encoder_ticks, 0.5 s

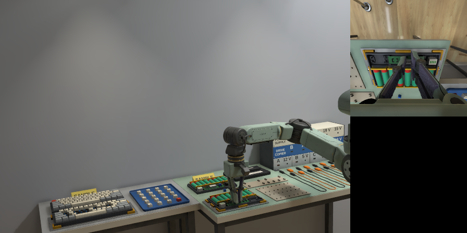R joints 19 100 -80 112 -77 96 -71, 580 277 844, 1 0 -100, 26 97 0, 12. Torso joints 561. Camera -548 1328 1453, 81 -56 -18, -58 -82 -6
2263,3182,1139,3319,1166,3138,1241,12,561

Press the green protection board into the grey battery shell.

2264,3184,1144,3317,1172,3141,1239,12,562
